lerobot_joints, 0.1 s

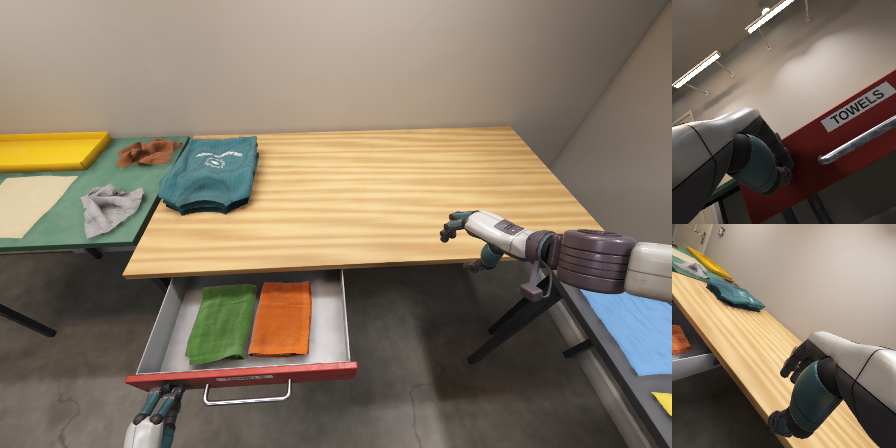R joints 127 82 -142 132 13 -23 69, 542 -288 968, 27 14 -95, 84 45 30, 59, tips 21 18 153, 30 98 154, 5 98 154. L joints 28 67 -104 109 -87 -100 140, 289 375 745, 84 4 -53, -53 -4 -85, 0, tips 21 -49 152, 31 -63 154, 6 -62 154. Torso joints 525. Base. Head 0 49. Camera 159 0 1497, 66 0 -75, 0 -100 0
{"right_j1.pos": 127.1, "right_j2.pos": 82.4, "right_j3.pos": -141.9, "right_j4.pos": 131.6, "right_j5.pos": 13.3, "right_j6.pos": -23.3, "right_j7.pos": 68.9, "right_grip.pos": 50, "right_thumb_x.pos": 21.3, "right_thumb_y.pos": 18.1, "right_thumb_z.pos": 153.2, "right_index_x.pos": 29.8, "right_index_y.pos": 97.7, "right_index_z.pos": 154.4, "right_middle_x.pos": 5.4, "right_middle_y.pos": 98.2, "right_middle_z.pos": 154.2, "left_j1.pos": 27.9, "left_j2.pos": 67.5, "left_j3.pos": -104.3, "left_j4.pos": 108.6, "left_j5.pos": -87.4, "left_j6.pos": -100.4, "left_j7.pos": 140.0, "left_grip.pos": 0, "left_thumb_x.pos": 20.6, "left_thumb_y.pos": -49.3, "left_thumb_z.pos": 152.2, "left_index_x.pos": 30.7, "left_index_y.pos": -63.5, "left_index_z.pos": 154.0, "left_middle_x.pos": 5.8, "left_middle_y.pos": -62.3, "left_middle_z.pos": 154.0, "t1.pos": 525.1, "forward.pos": 0.0, "left.pos": 0.0, "turn_left.pos": 0.0, "pan.pos": 0.0, "tilt.pos": 48.7}

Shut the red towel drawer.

{"right_j1.pos": 127.0, "right_j2.pos": 82.4, "right_j3.pos": -141.9, "right_j4.pos": 131.5, "right_j5.pos": 13.3, "right_j6.pos": -23.3, "right_j7.pos": 68.9, "right_grip.pos": 50, "right_thumb_x.pos": 20.9, "right_thumb_y.pos": 18.2, "right_thumb_z.pos": 153.2, "right_index_x.pos": 29.8, "right_index_y.pos": 97.9, "right_index_z.pos": 154.4, "right_middle_x.pos": 5.5, "right_middle_y.pos": 98.2, "right_middle_z.pos": 154.1, "left_j1.pos": 29.4, "left_j2.pos": 67.6, "left_j3.pos": -102.8, "left_j4.pos": 108.4, "left_j5.pos": -85.9, "left_j6.pos": -97.8, "left_j7.pos": 140.3, "left_grip.pos": 0, "left_thumb_x.pos": 21.3, "left_thumb_y.pos": -51.7, "left_thumb_z.pos": 151.4, "left_index_x.pos": 30.8, "left_index_y.pos": -63.8, "left_index_z.pos": 154.1, "left_middle_x.pos": 5.7, "left_middle_y.pos": -62.9, "left_middle_z.pos": 154.3, "t1.pos": 525.2, "forward.pos": 0.0, "left.pos": 0.0, "turn_left.pos": 0.0, "pan.pos": 0.0, "tilt.pos": 48.7}
